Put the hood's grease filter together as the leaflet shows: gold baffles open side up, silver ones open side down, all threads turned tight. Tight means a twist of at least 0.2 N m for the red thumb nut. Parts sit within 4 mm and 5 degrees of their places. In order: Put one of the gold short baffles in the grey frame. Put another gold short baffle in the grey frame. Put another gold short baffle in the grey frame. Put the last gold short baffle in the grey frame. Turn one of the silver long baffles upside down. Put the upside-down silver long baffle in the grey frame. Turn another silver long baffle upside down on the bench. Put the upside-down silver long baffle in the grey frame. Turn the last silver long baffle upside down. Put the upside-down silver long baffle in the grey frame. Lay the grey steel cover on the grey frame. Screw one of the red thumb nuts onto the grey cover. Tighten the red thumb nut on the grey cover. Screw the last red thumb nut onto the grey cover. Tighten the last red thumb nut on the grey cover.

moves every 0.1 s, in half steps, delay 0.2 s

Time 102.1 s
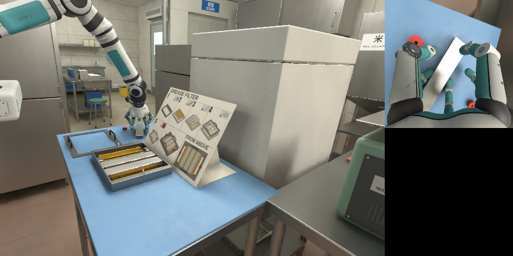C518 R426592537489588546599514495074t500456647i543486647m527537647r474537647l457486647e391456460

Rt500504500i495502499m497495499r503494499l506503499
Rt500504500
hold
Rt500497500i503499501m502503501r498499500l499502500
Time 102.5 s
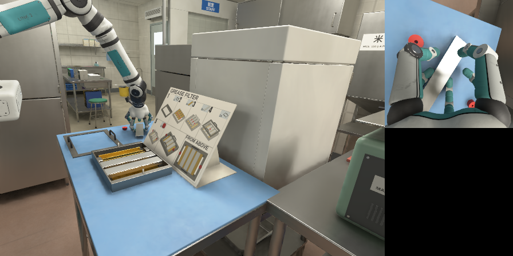C518 R426592537489588546599514495067t500459646i538487646m524533646r476536646l460485646e391456460

Rt500497501l498502501
R500494497m502503501r497499501l498503501
R500482497r498498500
R497466497
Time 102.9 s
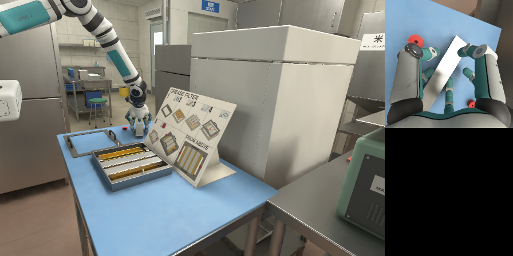C518 R426592537489588546599514495070t500457646i540487646m525534646r475536647l458485647e391456460

R497454497l502503499
R498450491499502498500r499497499
R502442472495510497500r500496499l503503499
R506436448492520494500
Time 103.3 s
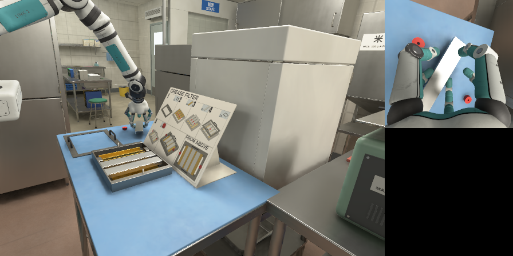C518 R426585536490588546599514495071t500457647i540487647m525534647r474537647l457486647e389452458

R509432421491530492500l503503499
R508434401489538491500
R511440392492542488500r501495500
R511450389494542487500r501495499l503503499
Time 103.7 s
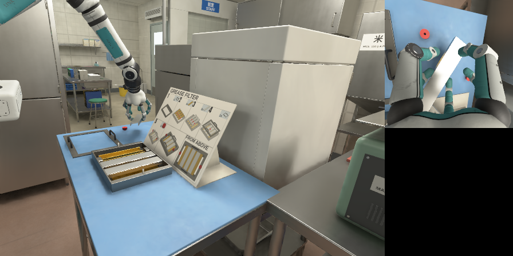C518 R428570521504591541596507474071t500457647i540487647m525534647r474536647l458486647e381435447

R511462392495540488500
R510472394495540488500r500495499l504504499
R512486387499542490500r500495499
R513498382504544489500
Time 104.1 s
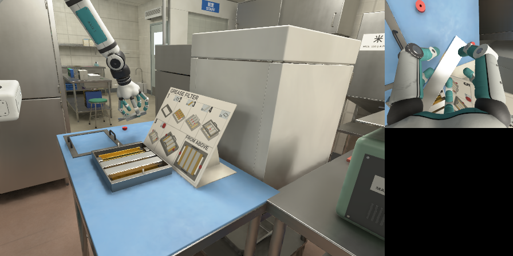C518 R431562501521591535586499449070t500457647i540487647m525534647r475536647l458486647e373425436

R513510376506544492500
R515522378505544496500l503505499
R515534385506544500500r500494499
R513540395508540504500
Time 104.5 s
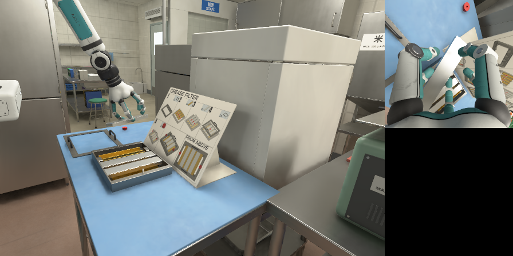C518 R434561477537588528566496425070t500457647i540487647m525534647r475535647l459486647e368420426

R511542407508536504500l504505499
R508550423507530502500
R508556441506524500500l504506499
R504556465503514500500
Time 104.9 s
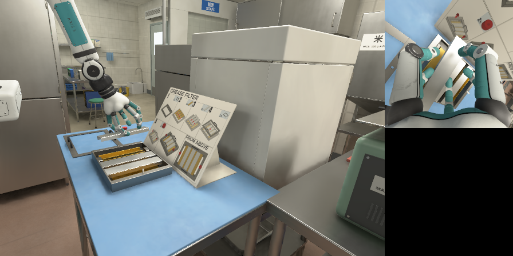C518 R437569457542588522542503409070t500457647i540487647m525534647r475535647l459486647e374421423

R502544487500506500500
R499522498l503506498
Rr500493499
R497498497
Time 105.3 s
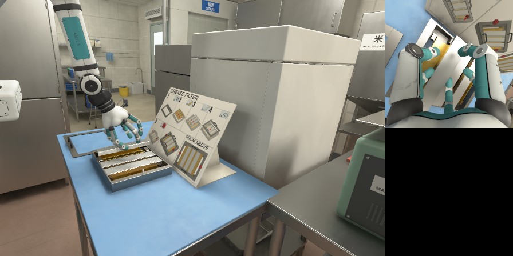C518 R438581451544588520534505406070t500457647i540487647m525534647r475535647l459486647e385428426

hold
Rl503507499
R499498498
Rr499493499
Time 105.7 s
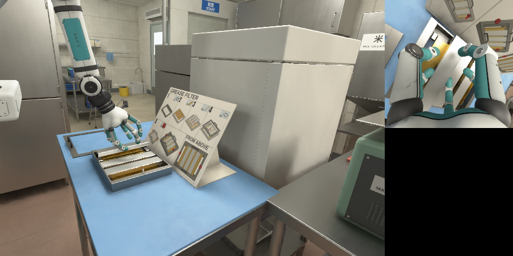C518 R438581451544588520534505406070t500457647i540487647m525534647r475535647l459486646e385428426

hold
hold
R499502498500500503500l504507499
R500506500r499492499
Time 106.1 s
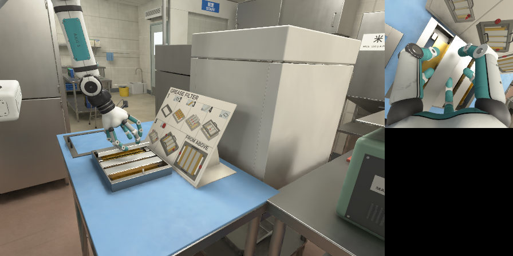C518 R438581451544588520534504406070t500457647i540487647m525534647r475535647l459486646e385428426

R500512497500500503500
R500518497l504507499
R499518498
R499516498r499492498
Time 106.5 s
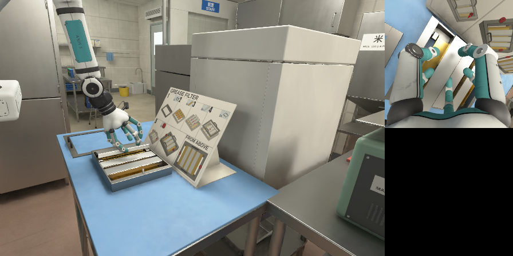C518 R438584451542588520534505406070t500457647i540487647m525534647r475535647l459486647e388430427

R499514498
R499512498
R497508497r499492498l505508499
hold
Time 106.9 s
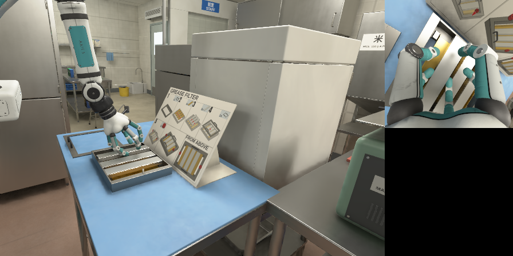C518 R438587451542588520534505406070t500457647i540487647m525534647r475535647l459486647e391432428

R499498498
hold
Rr499491499l505508498
hold
Rt500497500i503499500m502503500r497493499l502507498
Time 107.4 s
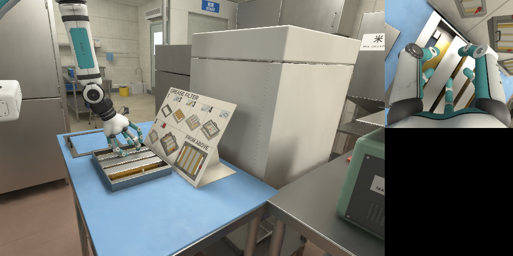C518 R438588451542588520534505406070t500457647i540487647m525534647r475535646l459487647e391433429

R502496499t500493500i507498500m504505500r494497499l498505498
R503496500t500490500i509497500m506508500r491501499l493504499
R503496500r492502499l493503499
R500494500i505498500r493502499l494502499
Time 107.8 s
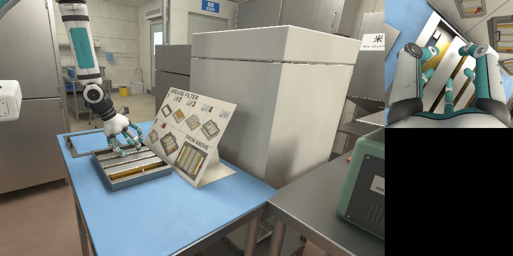C518 R438587451542588520534505406075t500454647i543486647m527537647r473536647l457487647e391433429

R500492500r495502499l495501499
R501492502r497502500
R503494500r498501500l498500500
R502494499l500497501
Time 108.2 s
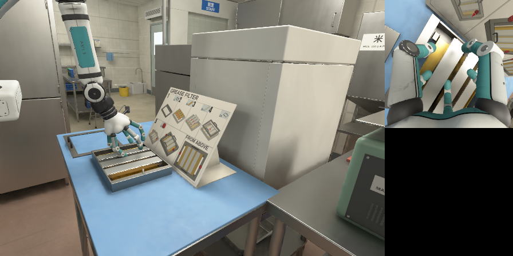C518 R438586452542588520534505406090t500447647i550484647m531542647r465540646l449488646e390432428

Rr501500500l501496501
Rr504502501l502496501
Rr505502501
hold
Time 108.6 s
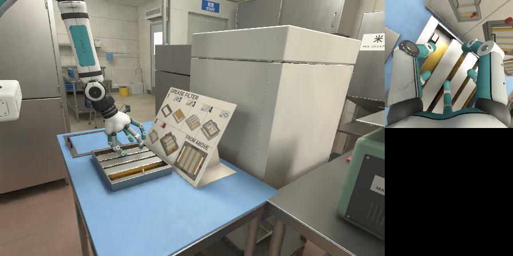C518 R439586452542588520534505406091t500447647i550483647m531543647r464541646l448486646e390431428

hold
R499488498t500498500i502500500m501502500r500502500l499500500
R499476498t500495500i505499500m503504500r497505500l495499500
R499468498t500492500i508498500m505507500r495507500l492497500
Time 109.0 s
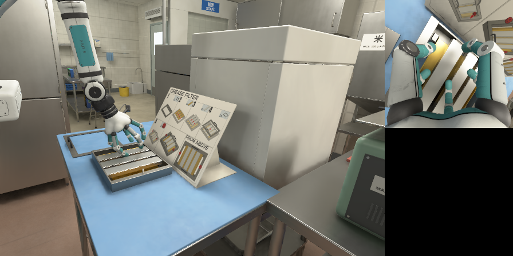C518 R439586452542588520534505406090t500447647i550483647m531543647r469543647l449483647e390431428

R494468500t500490500i510497500m506509500r494509500l490496500
R476474512498496507500t500489500i511496500m507509500r493509500l489496500
R452484527498494513500t500489500i511496500m507510500r493509500l489497500
R433490538497492518500t500489500i511496500m507509500r493509500l489497500
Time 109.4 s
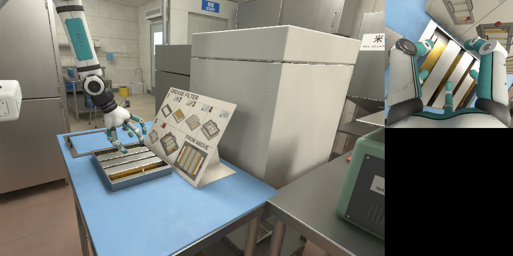C518 R439580452542588520534505406105t500439647i558482647m536549647r464549647l443481647e385427426

R422494545495490522500t500488500i511496500m507509500r493509500l489497500
R417498547494486521500t500490500i510497500m506509500r494509500l489496500
R415502548493486519500
R415504548488486520500t500497499r498503499
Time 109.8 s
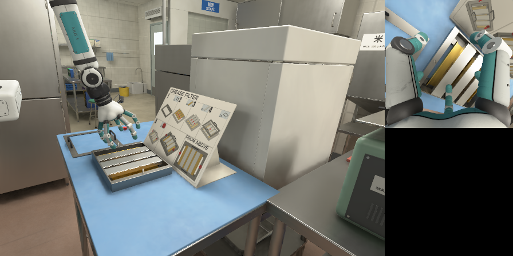C518 R423578461528594519540507408138t500423647i573476647m545562647r455562647l427477647e375423429

R416504553487484522500
R415506554486484520500
R415510551486484517500
R415512548484482516500
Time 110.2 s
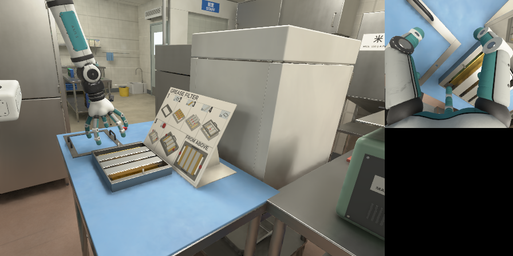C518 R405579472512598513549505413147t500418646i577475647m548566647r452566647l422474647e370424436

R422514545485482513500
R443520532488488510500
R467524517492494506500
R487516506
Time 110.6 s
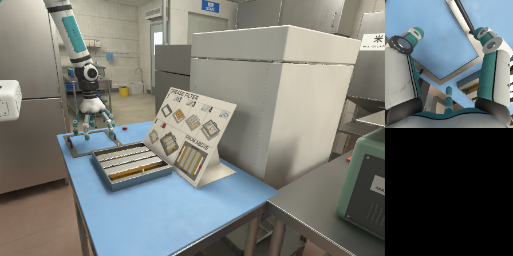C518 R390582481503600503557501418148t500418646i577475647m548566647r452566646l422474647e366426444

R497504500501498502500
hold
hold
R502510499
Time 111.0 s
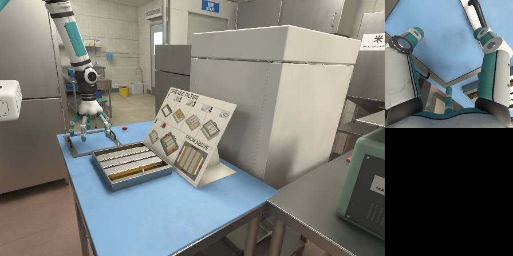C518 R385585483500600500560500420148t500418646i577475647m548566647r452566646l422474647e366429448

R502524499
R502532499
R500534497
R500530497
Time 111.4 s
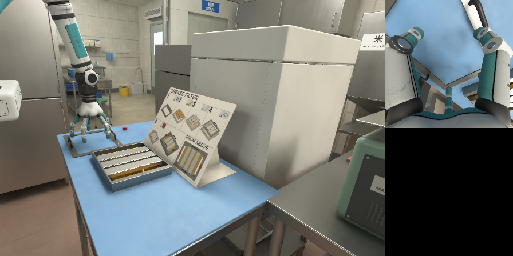C518 R385588483500600500560500420148t500418646i577475647m548566647r452566646l422474647e367430450

R499526498
R499514498
hold
R499498496
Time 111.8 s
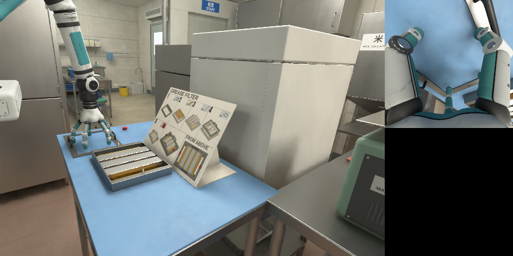C518 R386595483500600500560500420148t500418646i577475647m548566647r452566646l422474647e370435455

hold
hold
hold
Ri509497497l490497496
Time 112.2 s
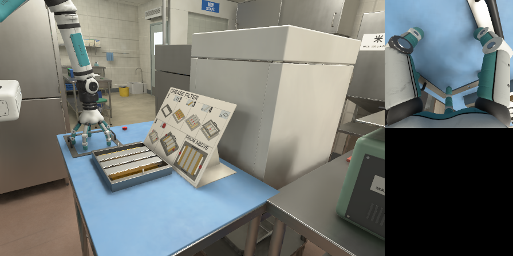C518 R385595483500600500560500420148t500418646i577475647m548566647r452566646l422474647e370436456

Rl490497496
Ri508497497l491497497
Ri508497497l491498496
Ri510497496l489498496
Ri513497495l486498494
Ri514498494l486499494
Ri514499494l486500494
Ri514500494
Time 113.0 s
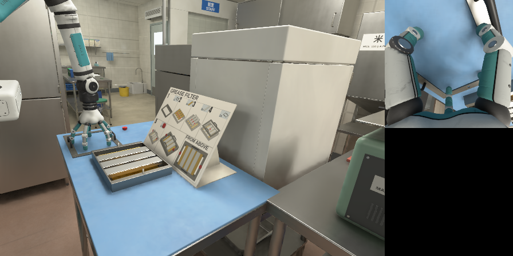C518 R385595483500600500560500420148t500418646i583472646m548566647r452566646l416472646e370436455

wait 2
R500492497
R500486497
R500476497
R499468498
R502462499
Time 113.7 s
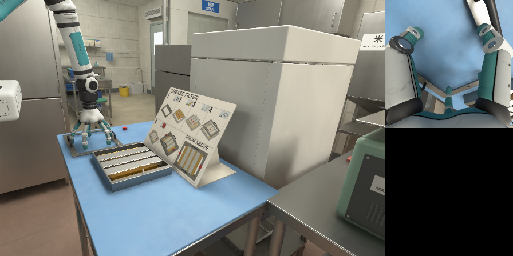C518 R385594483500600500560500420148t500418646i583473646m548566647r452566646l416473646e370435455

R502462496
R503466495
R505470493
R512472487503502500500
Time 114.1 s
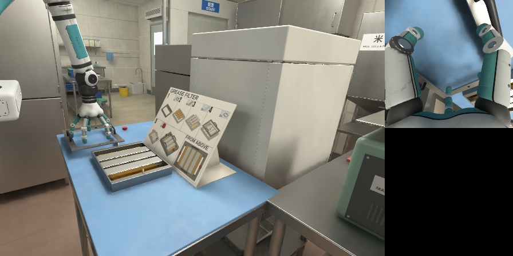C518 R386586483500600500560500420148t500418646i583473646m548566647r452566646l416473646e366429449

R522470476
R531466469503500497500
R534464463505500496500
R539460459505500496500
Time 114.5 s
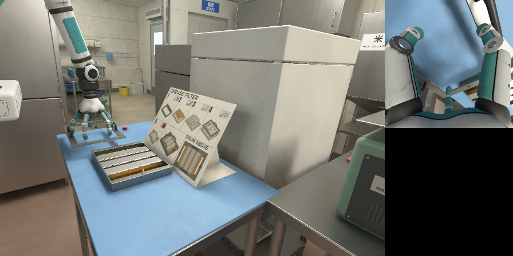C518 R389581480500600501560501420148t500418646i583473646m548566647r452566646l416473646e366426444

R545458454503500497500
R555456448503502495500
R562460440503504495500
R569466433502504496500
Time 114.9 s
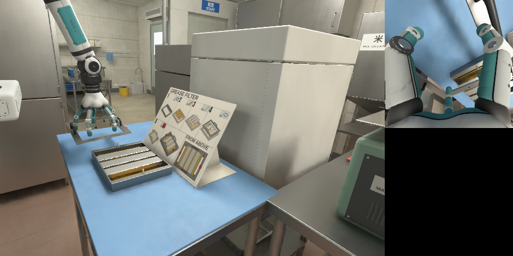C518 R400572470504600505559502419148t500418646i583473646m548566647r452566646l416473646e365420431

R574476430500504497500
R577486427497504497500
R577494427496504498500
R574506430497504500500
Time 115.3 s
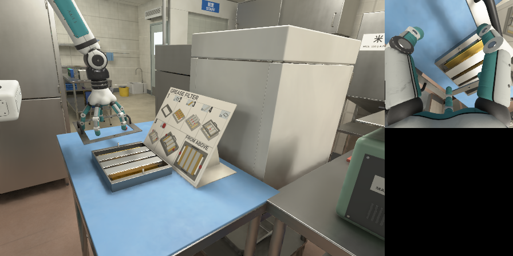C518 R414567457506600505557501418148t500418646i583473646m548566647r452566646l416473646e366418423

R571516435497502503500
R562524443495500504500
R554528449495500504500
R546528456497498503500
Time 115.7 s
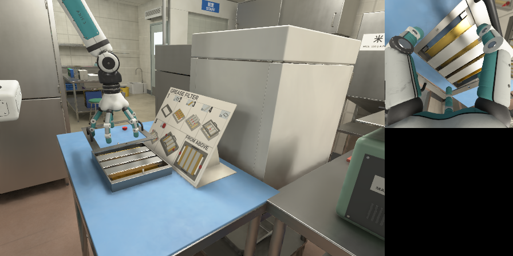C518 R430569443504600503556500417148t500418646i583473646m548566647r452566646l416473646e375420419

R540526461497498503500
R533522467498498504500
R528520471500498503500
R522516476500498500500
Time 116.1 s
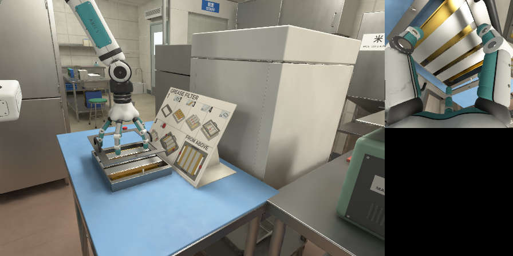C518 R440576434501600501557500418148t500418646i583473646m548566647r452566646l416473646e388427417

R516512481500498500500
R511504491
R505502493
hold
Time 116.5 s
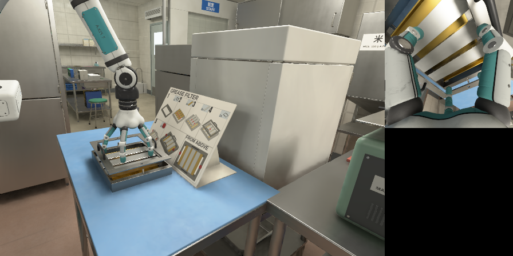C518 R444580430500600501558500419148t500418646i583473646m548566647r452566646l416473646e392430416

R500498497500500500500
hold
hold
hold
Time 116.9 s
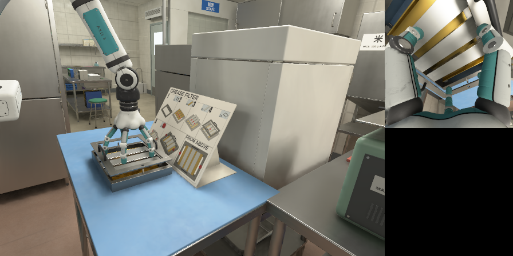C518 R445580429500600500558500419148t500418646i583473646m548566647r452566646l416473646e393430416

hold
R497496500
hold
R497496500
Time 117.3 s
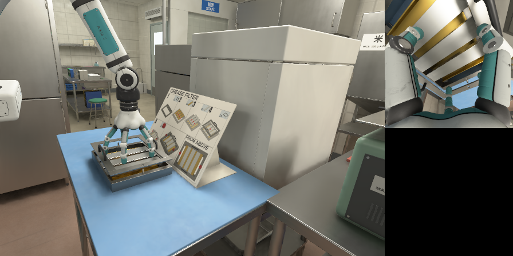C518 R445580429500600500558500419148t500418646i583473646m548566647r452566646l416473646e393430416

hold
hold
R500500500
R498504501501498502500
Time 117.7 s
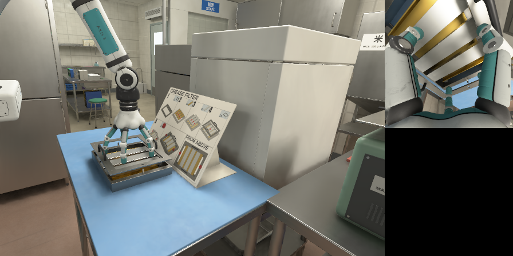C518 R444580430500600500558500419148t500418646i583473646m548566647r452566646l416473646e393430416

R498506501
R500504500
hold
R499498498
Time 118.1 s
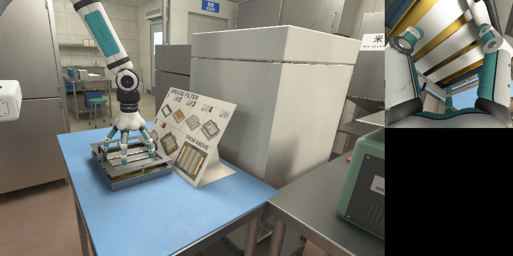C518 R444582430500600501559501419148t500418646i583473646m548566647r452566646l416473646e394431417

hold
R497498497500500500500
hold
R499496498
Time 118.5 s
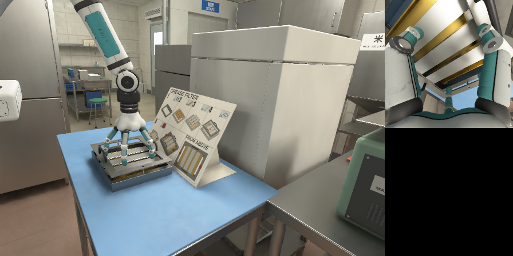C518 R444582430500600500559501419148t500418646i583473646m548566647r452566646l416473646e394432417

hold
R499498498
R497500497
R497502497
R499502498
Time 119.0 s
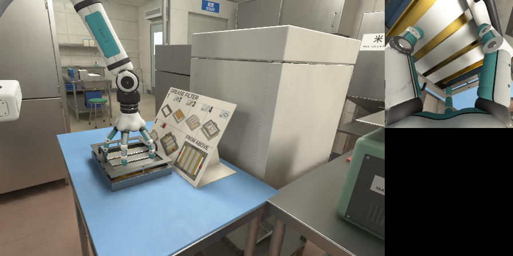C518 R444582430500600500559500419148t500418646i583473646m548566647r452566646l416473646e394432417

R499504498
R499506498
R499508498
R500508500
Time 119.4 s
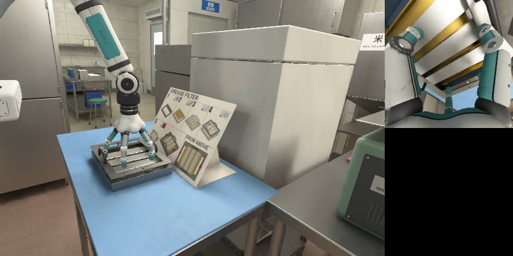C518 R444584430500600500559500419148t500418646i583473646m548566647r452566646l416473646e396433417

R499508498
R497506500
R497506500
R499506498
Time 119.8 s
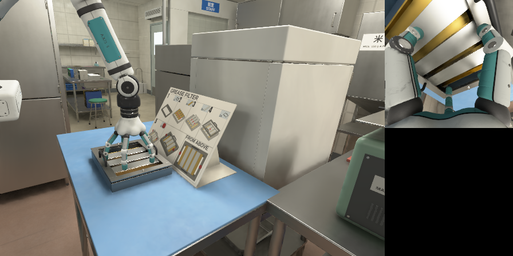C518 R444586430500600500559500419148t500418646i583473646m548566647r452566646l416473646e397434417

R499504498
hold
hold
R499500498500502500500t500502501i495502501m499499500r501499501l505501501
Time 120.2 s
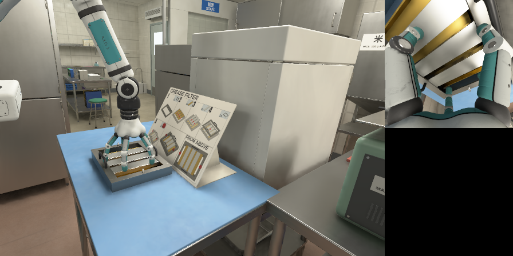C518 R444587430500600501559501419148t500418646i583473646m548566647r452566646l416473646e398435417

Ri494502501l507502501
R499498498t500501500i494503500r501499500
Rt500499500i497501501m499499500r501498500l503501501
R499494498t500502501i496501502m497496501r503495501l504501502
Rt500499500i499500500m501500500r499500500l500499500
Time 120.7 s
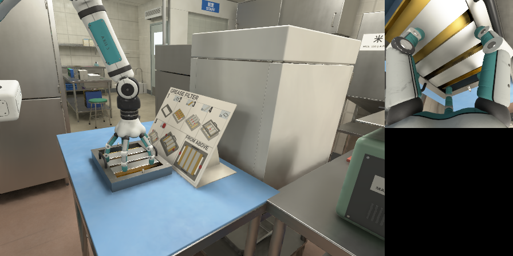C518 R444587430500600501558501419145t500419647i577475647m547565647r453565647l422475647e398435417

Rt500502501i494502501m498497501r502497501l505501501
Rt500500499i502499499m502502499r498503499l498500499
Ri501500500m500501500r500501500l499500500
Ri503499499m501502499r498503499l499500499
R497496500t500501500i500500499m500500499r500500499l500500499
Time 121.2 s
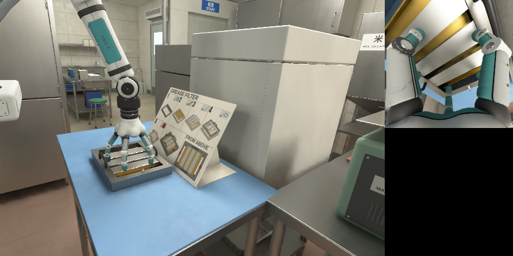C518 R444587430500600500558501419142t500420647i575476647m546564647r454563647l424475648e398435417

R497488500t500505500i496501499m498497499r503496499l503501499
R499478498t500508500i493502500m496494500r505493500l506502500
R499470498t500511500i491503500m494492500r506492500l509503500
R498468501500496500500t500509500i490503500m494491500r506491500l510503500
R494470515500476500500t500506500i489504500m493491500r507491500l511503500
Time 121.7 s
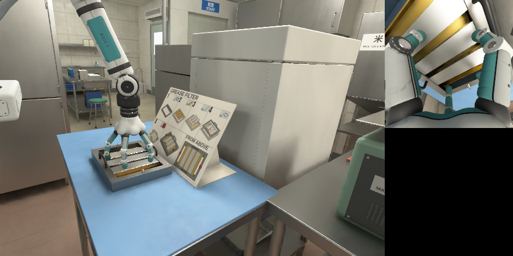C518 R444585430500600500558501419135t500425647i572476647m545562646r456561646l426476647e396433417

R487474532500454500500t500504500i489504500m493491500r507491500l511503500
R480476551500430500500t500505500i489504500m493491500r507491500l511504500
R473478564500410500500t500506500i489504500m493490500r507491500l511504500
R473478570500402500500t500507500i489503500m493490500r507490500l511504500
